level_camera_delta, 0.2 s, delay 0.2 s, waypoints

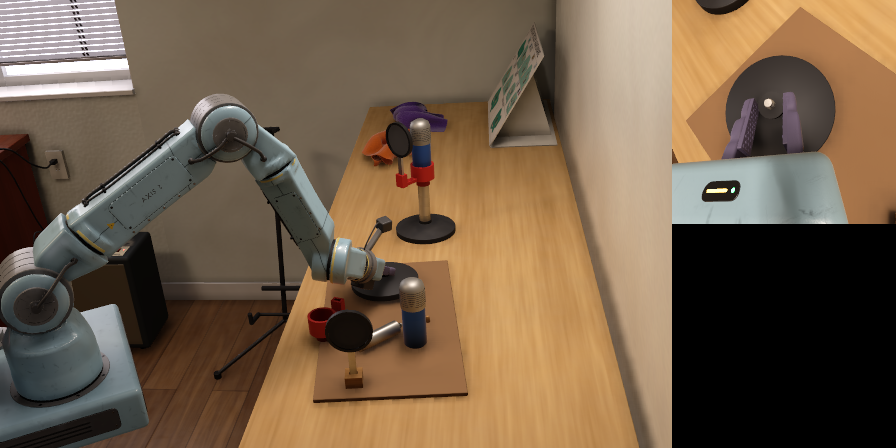R 26 798 1424, 53 54 65, 78 -1 -63, 29. Base. Camera 851, -4 43 90, 100 10 0

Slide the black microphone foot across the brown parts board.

R496505498500500500479 B500500500
